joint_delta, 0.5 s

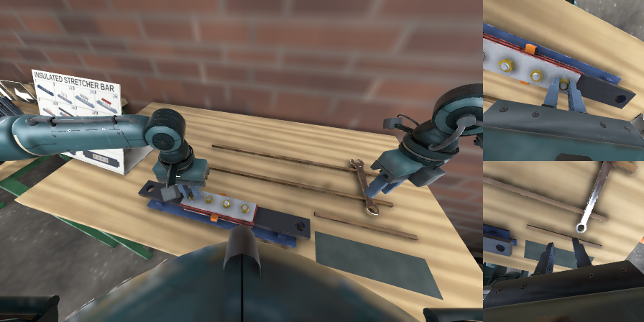R joints 82 82 -73 129 -86 97 -148, 330 -329 127, 0 0 -100, 26 -97 0, 34. L joints 90 44 -94 125 88 -87 -105, 352 137 75, 0 0 -100, 12 99 0, 18. Torso joints 375. Base. Head 0 46. Camera 110 1 454, 70 0 -72, 0 -100 0

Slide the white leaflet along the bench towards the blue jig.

L503500503500504498488514 B500500500
